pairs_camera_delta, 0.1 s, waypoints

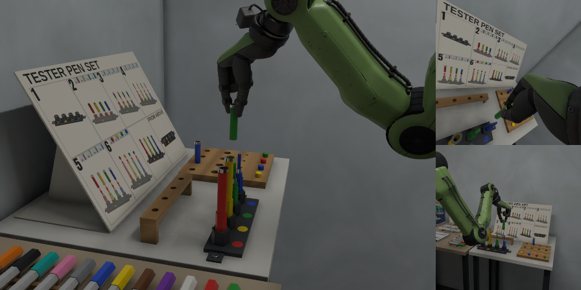R 28 -69 710, -5 94 34, -55 -31 77, 2, tips 15 34 125, 16 58 126, 7 45 65, -10 42 58. Camera 1208, 3 -95 -31

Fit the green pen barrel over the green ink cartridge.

position x=+5 y=+16 z=-32 rotation rx=-0.2 ry=-4.8 rz=-1.3 grip=-2 thumb thumb_x=+1 thumb_y=+9 thumb_z=-3 index index_x=+1 index_y=-9 index_z=-3 middle middle_x=+0 middle_y=-1 middle_z=+1 ring ring_x=+0 ring_y=+0 ring_z=+0
